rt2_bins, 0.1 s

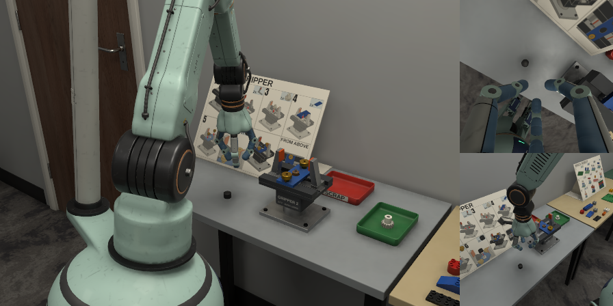R 337 280 917, 6 3 -100, 39 -92 0, 33, tips 0 -24 147, 21 12 146, -21 13 147. Base. Camera -366 -781 1562, 48 75 -44, 83 -55 -3

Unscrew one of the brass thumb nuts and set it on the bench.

0 132 115 140 132 127 95 196 128 128 128 128 128 128 128 128 128 128 128 128
